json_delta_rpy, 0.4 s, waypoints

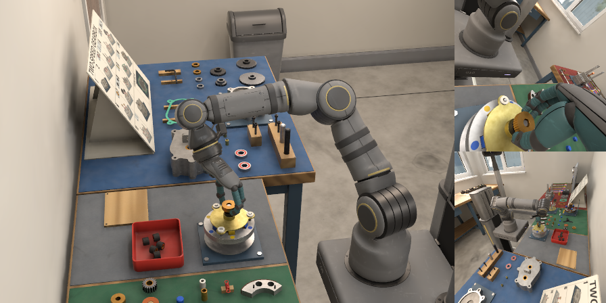R 396 -64 109, 0 0 -100, -54 84 0, 27, tips 13 19 105, 20 59 106, 5 59 105. Base. Camera 547 993 979, -12 -82 -56, -99 15 -1

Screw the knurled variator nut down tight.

{"arm": {"position": {"x": 0.2, "y": 0.2, "z": 1.0}, "rotation": {"roll": -0.1, "pitch": -0.1, "yaw": -42.5}, "grip": 0.11, "thumb": {"thumb_x": 4.3, "thumb_y": 38.2, "thumb_z": -18.2}, "index": {"index_x": -2.5, "index_y": -21.0, "index_z": -7.9}, "middle": {"middle_x": -0.9, "middle_y": -17.5, "middle_z": -8.4}}, "base": {"forward": -0.1, "left": 0.1, "turn_left": 0.0}}
